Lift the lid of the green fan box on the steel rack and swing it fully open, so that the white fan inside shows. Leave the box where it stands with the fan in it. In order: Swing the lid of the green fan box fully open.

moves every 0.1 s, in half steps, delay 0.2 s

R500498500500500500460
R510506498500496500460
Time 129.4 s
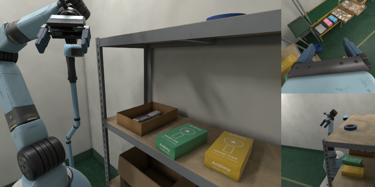C514 R449497350513560421401499483094e340497425

R528516494499492498460
R547532488497486499460
R563548486497480497460
R577562487497476497460
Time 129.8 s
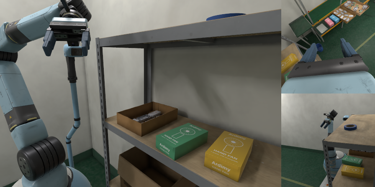C514 R456502348519559422403500476064e341496423

R585572493498472494460
R591576497500470494460
R591576501499470492460
R593578507498468490467
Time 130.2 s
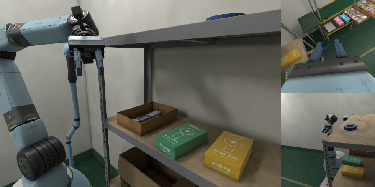C514 R471515347534557425408502460033e344493417

R591578514500466489500
R590578516502464489500
R589578519502462489500
R583578521503460490500
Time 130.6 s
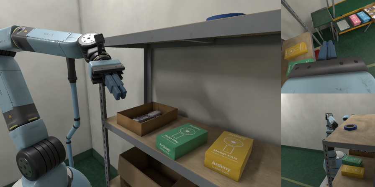C514 R491531349554554435420508440000e351488411

R577578521503460492500
R566578520502460495500
R556576517501460497500
R546574512500458500500
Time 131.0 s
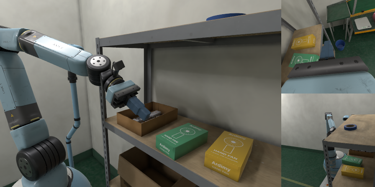C514 R507548353572552454440513421000e362484407

R536572510498458501500
R525568510496460501500
R518564508494462500500
R513556506492460501500
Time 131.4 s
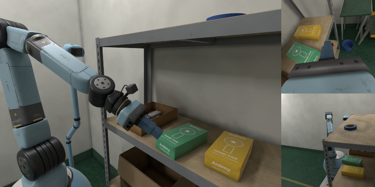C514 R515563355582552476465511407000e375481405

R508548510490460502500
R505540513490462502500
R503534518490462502500
R502530523491460504500
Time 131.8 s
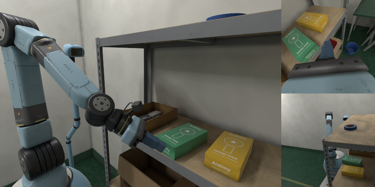C514 R517574357586552496492504400000e386479400

R500524528493460503500
R495520532493462505500
R492516535495462504500
R489514537497462508500
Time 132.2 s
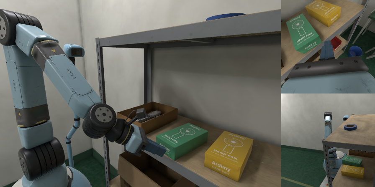C514 R517580363583554516520499402000e392478394

R487512537495460510500
R481512535495464510500
R479512530498468511500
R481508522498474511500
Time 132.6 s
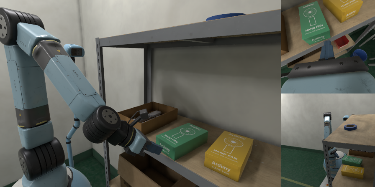C514 R514583370572560536546498411000e396478391

R486508514499482509500
R490504508500490504500
hold
hold
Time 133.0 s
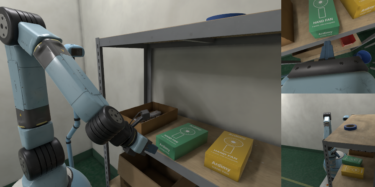C514 R511585373563564545558500419000e398478389

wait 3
R501496502
hold
R499496503
hold
hold
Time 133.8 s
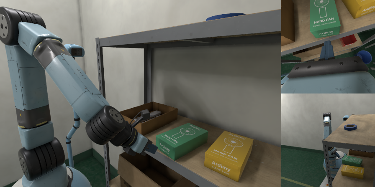C514 R511585374562564545558500419000e398478389

hold
R509506507
R518514514
R526520522
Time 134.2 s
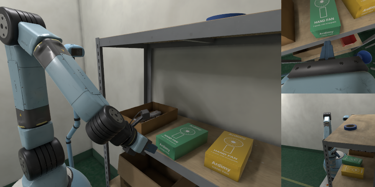C514 R512585374562564545558500419000e399478389

R527518524
R526516522
R522510517
R517504515
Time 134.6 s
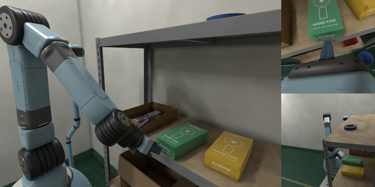C514 R518590379562564545558500419000e404478385

R513498510
R507488506
R501480502
R498468501
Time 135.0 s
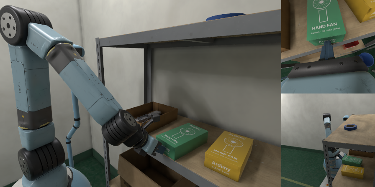C514 R520590381562564545558500419000e406478384

R500458500
R503448501
R504440505501500497500
R510434509503500497500
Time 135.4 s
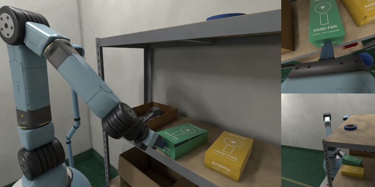C514 R520582381562564545558500419000e401478388

R515428511504500494500
R522424517506500493500
R528420521505500492500
R539418528505500492500
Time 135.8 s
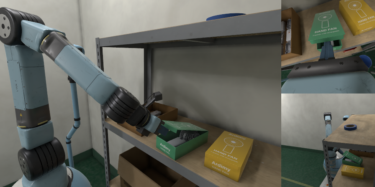C514 R524566384565560547558500419000e395478392

R545418534505500492500
R555422541506500493500
R561426545505500492500
R568434548505500492500
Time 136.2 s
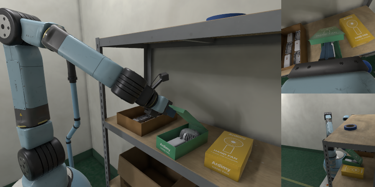C514 R532552390568556548558500419000e394478393

R570442552505500492500
R578464557504500494500
R583486560
R587508563
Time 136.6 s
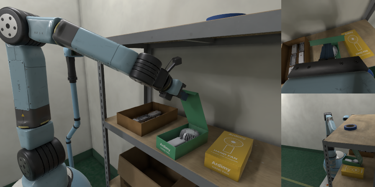C514 R547541400570551550558500419000e402478389

R582522560
R575538554
R566548547
R554554539
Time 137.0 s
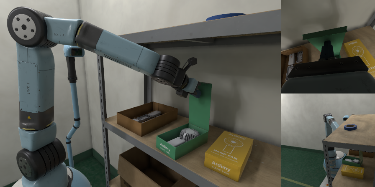C514 R565545413570550550558500419000e418480383

R544556535
R531548524
R521540515
R510526509
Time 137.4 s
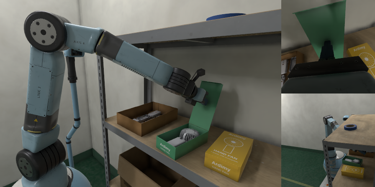C514 R574557420570550550558500419000e431484379

R506516504
R501504502
hold
hold
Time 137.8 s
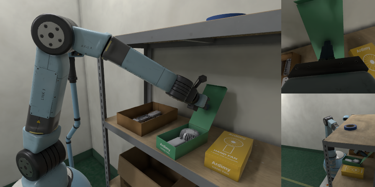C514 R576561421570550550558500419000e435485377

hold
R483496489
R465494475499500503540
R444490460499500503540
R429490450497500503540
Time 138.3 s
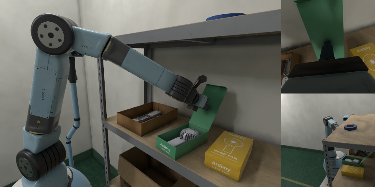C514 R574561419570550550558500419000e431484378

R415488441498500505540
R410488439496500506540
R408488435496500506540
R406488436496500506540
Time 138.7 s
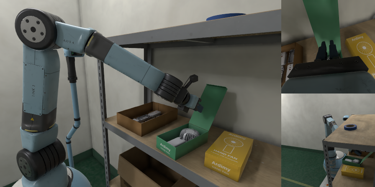C514 R559559408569553549558500419023e416480382

R407488433496500506540
R405488434496500506540
R406490436496498506540
R408490435496498506500
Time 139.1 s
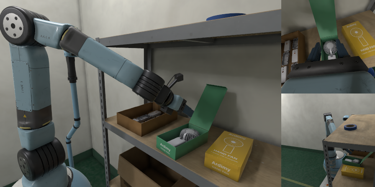C514 R540557395567557548558500418059e399478390

R417490440496500506500
R426490447
R444492462497500503500
R461494472
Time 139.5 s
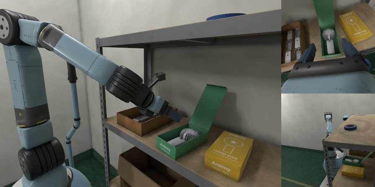C514 R522555382565560546558500418094e388479398

R480496486499500503500
hold
R500498500
hold
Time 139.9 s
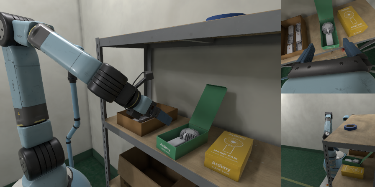C514 R515554377564561546558500418094e385479400

hold
hold
hold
hold
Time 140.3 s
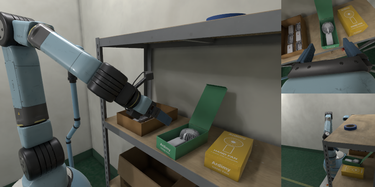C514 R515554377564561546558500418094e385479400

hold
hold
hold
hold
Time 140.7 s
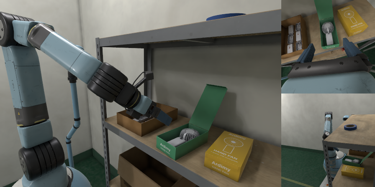C514 R515554377564562546558500418094e385479400

done
